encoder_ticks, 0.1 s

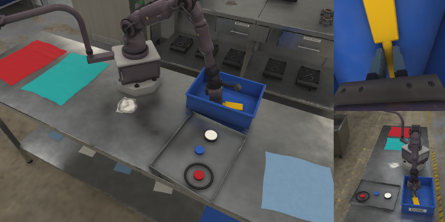R joints -43 54 3 107 27 3 139, 300 319 874, 16 25 -96, 85 -52 0, 15. Camera 998 -154 1664, -66 20 -73, 30 95 -1
1563,2659,2084,3261,2357,2087,3627,15

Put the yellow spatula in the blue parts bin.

1558,2650,2078,3262,2359,2095,3629,0
